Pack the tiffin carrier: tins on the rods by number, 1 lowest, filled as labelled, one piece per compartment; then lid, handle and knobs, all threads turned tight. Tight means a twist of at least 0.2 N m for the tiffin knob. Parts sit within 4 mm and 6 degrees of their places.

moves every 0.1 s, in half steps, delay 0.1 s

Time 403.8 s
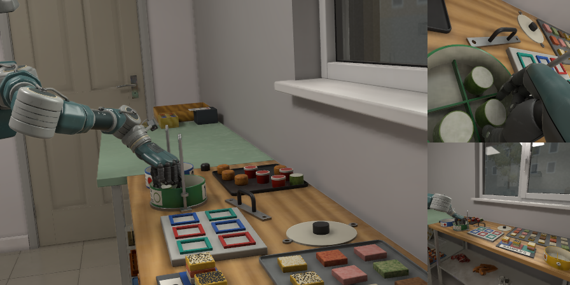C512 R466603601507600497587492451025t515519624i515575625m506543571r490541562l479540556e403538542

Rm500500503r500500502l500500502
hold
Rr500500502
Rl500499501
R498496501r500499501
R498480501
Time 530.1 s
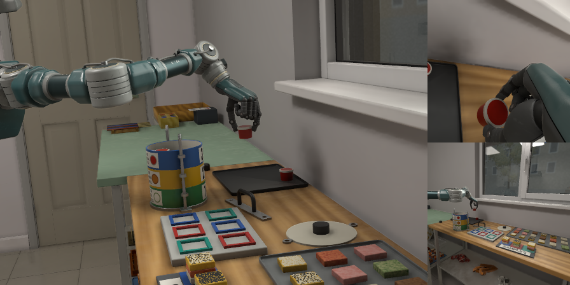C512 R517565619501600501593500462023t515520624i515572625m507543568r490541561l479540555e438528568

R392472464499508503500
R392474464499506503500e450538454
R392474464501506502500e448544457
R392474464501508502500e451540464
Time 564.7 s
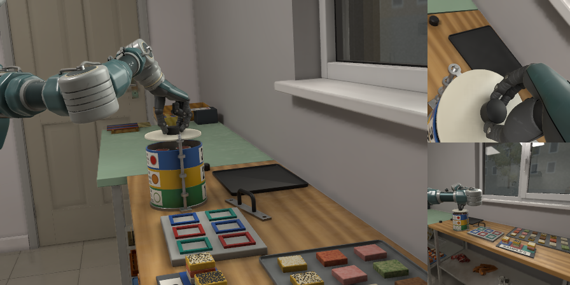C512 R470561609497600505580499560029t515524624i524568625m506568625r490543556l478542551e439527511

hold
R499496498502498499500
R498498501
R496498501500500500500
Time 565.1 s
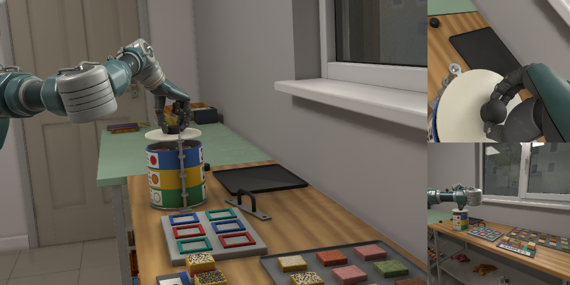C512 R471561609497600506580499560029t516524624i524568625m506568625r490543556l478542551e439527511

R494500502500502500500
R494500500
R493500498500502500500
R495498498
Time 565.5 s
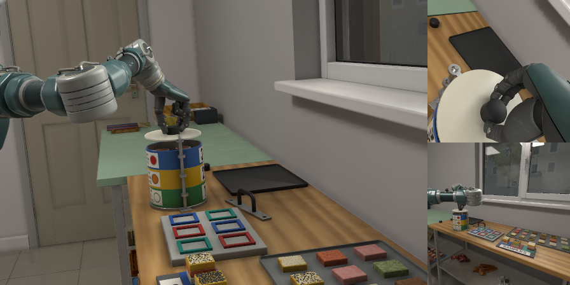C512 R470561610497600506580499560029t515524624i524568625m506568625r490543556l478542551e439527511

R499498498
R499498498500498500500
R500500500
R499500503500498500500
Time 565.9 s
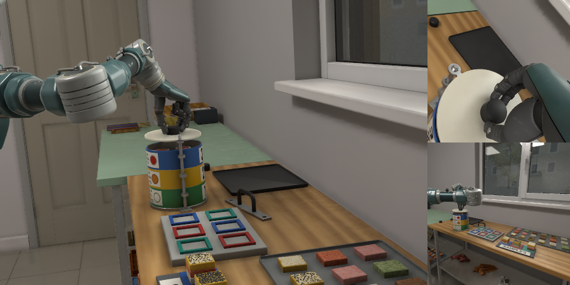C512 R471561609497600506580499560029t515524624i524568625m506568625r490543556l478542551e438527510

hold
R494498502
hold
R494498500500502500500
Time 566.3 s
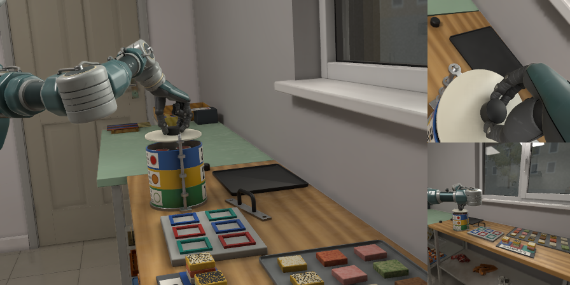C512 R470561609496600506580499560029t515524624i524568625m506568625r490543556l478542551e438527511

R496500499
hold
hold
R498498501
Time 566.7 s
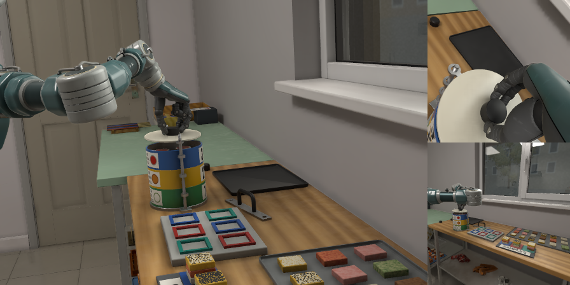C512 R470562609496600506580499559029t515524624i524568625m506568625r490543556l478542551e439527511

R498502501
R498504501
hold
R496500499
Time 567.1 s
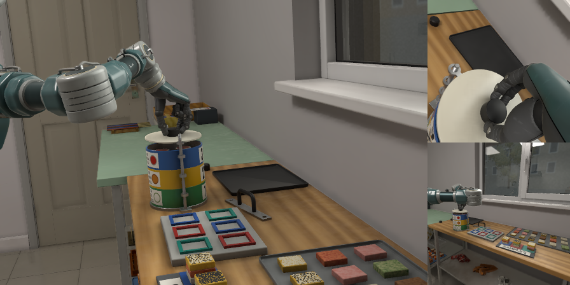C512 R471562610496600506580499559029t515524624i524568625m506568625r490543556l478542551e439527511

hold
hold
R498494501499500496500
R498490501496500495500
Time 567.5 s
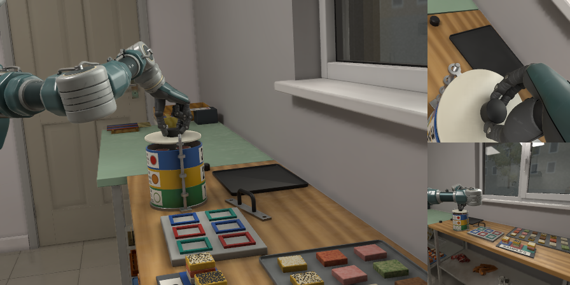C512 R470563609497600506580499559029t515524624i524568625m506568625r490543556l478542551e438527511

R496488501494500496500
R496486501494500496500
R496488499
R496490499497500497500
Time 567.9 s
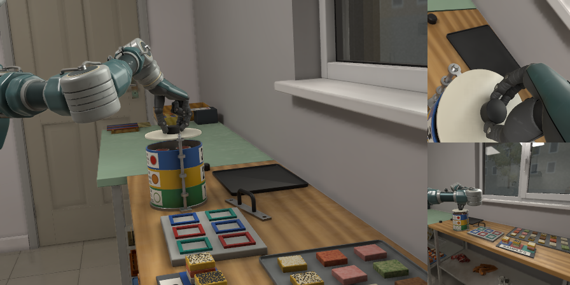C512 R471560610500600503580499560029t515524624i524568625m506568625r490543556l478542551e440527512

R496492499
hold
hold
hold
R498502501
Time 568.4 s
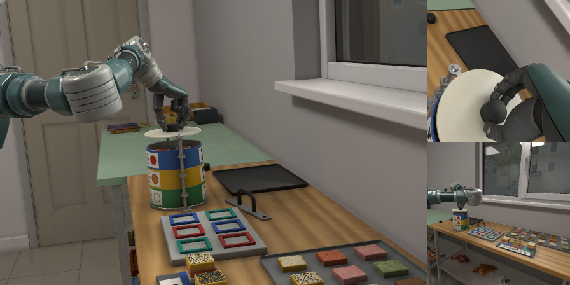C512 R470560609501600501580499560029t515524624i524568625m506568625r490543556l478542551e441527513

R498506501
R498506501497502499500
hold
R497498503500502500500
